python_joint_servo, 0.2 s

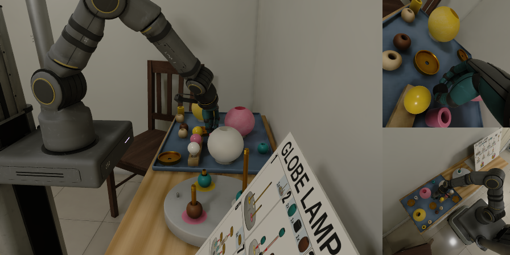R joints 12 31 33 115 42 20 -94, 433 214 50, 0 0 -100, 34 94 0, 19, tips 12 22 104, 19 53 105, 4 54 105. Torso joints 505. Base. Camera 479 -659 410, -12 92 -38, 99 12 -3
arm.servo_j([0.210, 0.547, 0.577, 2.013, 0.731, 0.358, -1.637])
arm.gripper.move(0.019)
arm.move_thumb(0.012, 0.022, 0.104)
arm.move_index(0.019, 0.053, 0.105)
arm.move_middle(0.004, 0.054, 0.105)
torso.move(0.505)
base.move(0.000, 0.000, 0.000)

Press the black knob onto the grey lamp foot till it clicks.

arm.servo_j([0.204, 0.386, 0.553, 2.039, 0.727, 0.445, -1.513])
arm.gripper.move(0.004)
arm.move_thumb(0.014, 0.037, 0.100)
arm.move_index(0.018, 0.042, 0.101)
arm.move_middle(0.004, 0.049, 0.103)
